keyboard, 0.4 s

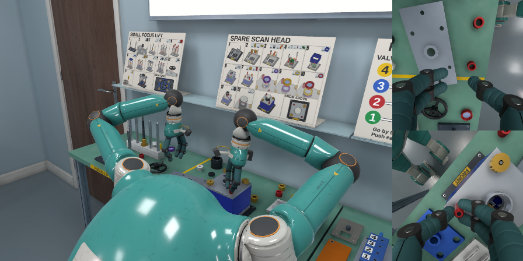R 123 509 862, -13 99 -1, -7 0 100, 3, tips 0 -12 145, 12 9 147, -12 8 146. L -84 497 1074, 0 100 -1, -65 -1 -76, 28, tips 0 23 145, 12 -22 146, -12 -22 147. Base. Camera 651, 0 34 94, 100 0 0

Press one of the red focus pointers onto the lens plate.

R> f2 z14 thumb 0 -15 2 index 0 16 2 middle 0 16 2
